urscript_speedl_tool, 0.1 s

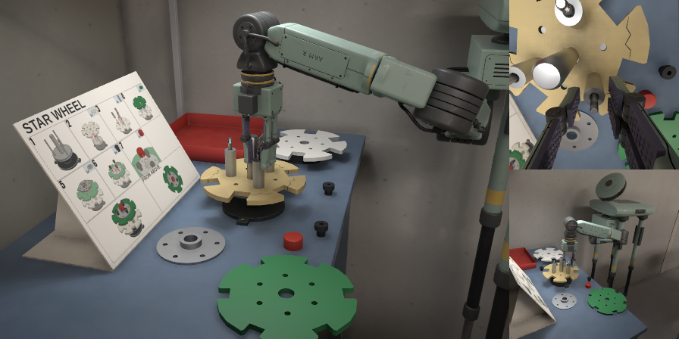R 2 379 962, 0 100 -1, 86 0 -52, 33. Base. Camera 1380, -1 39 92, 100 1 0

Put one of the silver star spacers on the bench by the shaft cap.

speedl(in_tool([0.008, -0.001, 0.089, 0.00, 0.00, 0.00]), a=5)
rq_move(185)
set_base([0.000, 0.000, 0.00])
